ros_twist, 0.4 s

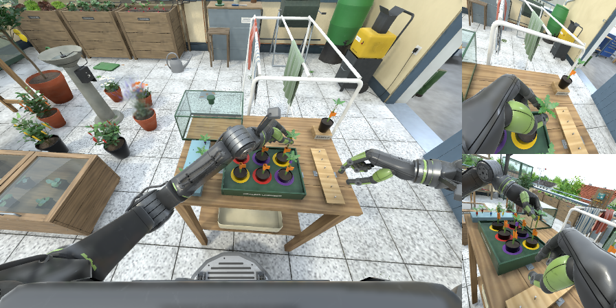R 353 -347 121, 2 57 -82, 75 53 39, 10, tips 15 29 124, 15 65 125, 6 43 74, -10 40 66, -21 39 59. L 476 -193 150, -2 -84 -54, -100 0 3, 0, tips 15 -37 125, 16 -57 126, 7 -44 66, -10 -41 59, -22 -41 54. Base. Head 0 52. Camera 97 -3 549, 62 0 -78, 0 -100 0

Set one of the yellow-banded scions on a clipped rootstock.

right_twist: {linear: {x: 0.000, y: -0.001, z: 0.000}, angular: {x: 0.00, y: 0.00, z: 0.00}}
right_gripper: {position: 0.009}
right_thumb: {thumb_x: 0.000, thumb_y: 0.000, thumb_z: 0.000}
right_index: {index_x: 0.000, index_y: 0.000, index_z: 0.000}
right_middle: {middle_x: 0.000, middle_y: 0.000, middle_z: 0.000}
right_ring: {ring_x: 0.000, ring_y: 0.000, ring_z: 0.000}
right_little: {little_x: 0.000, little_y: 0.000, little_z: 0.000}
left_twist: {linear: {x: 0.002, y: 0.005, z: -0.008}, angular: {x: 0.00, y: 0.00, z: 0.00}}
left_gripper: {position: 0.000}
left_thumb: {thumb_x: 0.000, thumb_y: 0.000, thumb_z: 0.000}
left_index: {index_x: 0.000, index_y: 0.000, index_z: 0.000}
left_middle: {middle_x: 0.000, middle_y: 0.000, middle_z: 0.000}
left_ring: {ring_x: 0.000, ring_y: 0.000, ring_z: 0.000}
left_little: {little_x: 0.000, little_y: 0.000, little_z: 0.000}
cmd_vel: {linear: {x: 0.000, y: 0.000}, angular: {z: 0.000}}
head: {pan: 0.00, tilt: 0.00}
